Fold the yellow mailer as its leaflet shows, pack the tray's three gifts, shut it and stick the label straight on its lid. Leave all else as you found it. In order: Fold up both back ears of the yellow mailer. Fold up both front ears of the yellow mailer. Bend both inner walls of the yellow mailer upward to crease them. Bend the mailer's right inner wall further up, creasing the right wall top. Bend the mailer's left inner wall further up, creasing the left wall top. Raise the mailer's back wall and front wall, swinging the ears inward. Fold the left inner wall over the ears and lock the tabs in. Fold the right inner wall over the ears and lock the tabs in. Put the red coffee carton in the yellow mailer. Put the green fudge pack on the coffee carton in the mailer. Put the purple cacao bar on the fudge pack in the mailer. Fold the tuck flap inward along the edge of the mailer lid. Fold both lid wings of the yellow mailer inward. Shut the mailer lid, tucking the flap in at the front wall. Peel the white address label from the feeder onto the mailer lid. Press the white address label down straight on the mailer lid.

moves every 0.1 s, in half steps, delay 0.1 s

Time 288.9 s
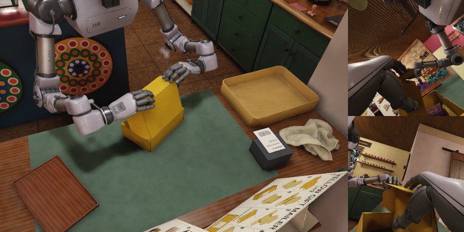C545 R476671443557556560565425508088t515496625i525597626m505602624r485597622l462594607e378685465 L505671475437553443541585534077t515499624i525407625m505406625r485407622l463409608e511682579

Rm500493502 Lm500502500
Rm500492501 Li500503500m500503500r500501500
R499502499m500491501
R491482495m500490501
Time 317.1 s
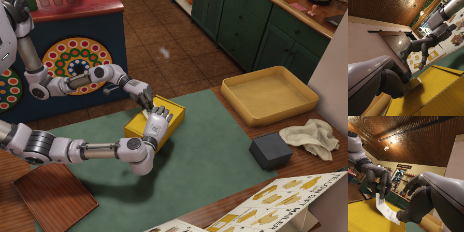C545 R496685440518556581526418551050t515515624i523579625m505579626r486579621l465580610e403667387 L483690454555575463441566547000t515460624i521451625m505452625r488457556l472460551e365691485

R530520547
R520524532
R509528514
R504528504
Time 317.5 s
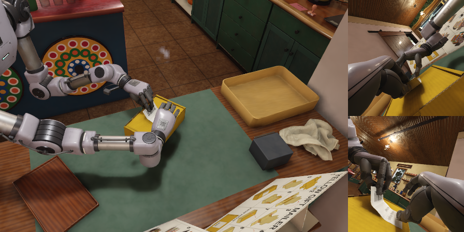C545 R499689445518556581526418551050t515515624i523579625m505579626r486579621l465580610e411658389 L483690454555575463441566547000t515460624i521451625m505452625r488457556l472460551e365691485

R501520499
Rt500496500
Rt499492501
Rt498490501
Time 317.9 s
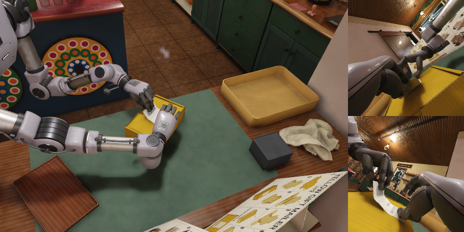C545 R500691445519556581526418551043t516521624i523579625m505579626r486579621l465580610e413656388 L483690454555575463441566547000t515460624i521451625m505452625r488457556l472460551e365691485

Rt498489501 Lt505473488i499517492m500512493
Rt498488500 L499500499t501490497i500506498m500504498
Rt498487500 L500500497t500501500i500499500m500499500
Rt497486500
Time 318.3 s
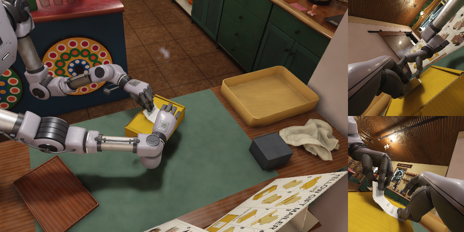C545 R500691445519556581526418551044t516520624i523579625m505579626r486579621l465580610e413656388 L483690454555575463441566547000t515462624i521450625m505452625r488457556l472460551e365691485

Rt497485500 L497502500i500499500
Rt497484500 L492502503t500500499i500498501m500499500
Rt497484500 L486502506t500501499i500495500m500497500
Rt496483500 L479502511t500505499i501488500m500491500r500501503l500501502
